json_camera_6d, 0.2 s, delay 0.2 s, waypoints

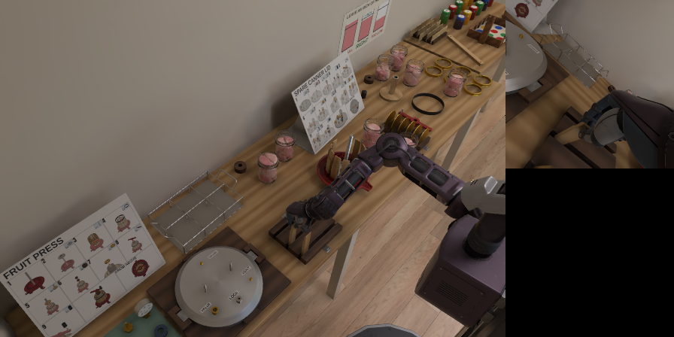R 140 189 1452, 0 68 74, -70 -53 48, 4, tips 13 29 105, 21 45 106, 6 46 106, -8 34 55, -18 33 49. Base. Camera 1331, 0 -68 -74
{"arm": {"position": [0.140, 0.189, 1.452], "rotation": [-0.712, 0.517, -0.474, -0.702, -0.525, 0.481], "gripper": 0.004, "thumb": [0.013, 0.029, 0.105], "index": [0.021, 0.045, 0.106], "middle": [0.006, 0.046, 0.106], "ring": [-0.008, 0.034, 0.055], "little": [-0.018, 0.033, 0.049]}, "base": [0.000, 0.000, 0.000]}

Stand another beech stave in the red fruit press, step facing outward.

{"arm": {"position": [0.150, 0.099, 1.412], "rotation": [-0.713, 0.514, -0.477, -0.702, -0.524, 0.483], "gripper": 0.000, "thumb": [0.013, 0.035, 0.103], "index": [0.020, 0.041, 0.104], "middle": [0.006, 0.045, 0.105], "ring": [-0.008, 0.034, 0.052], "little": [-0.017, 0.033, 0.046]}, "base": [0.000, 0.000, 0.000]}
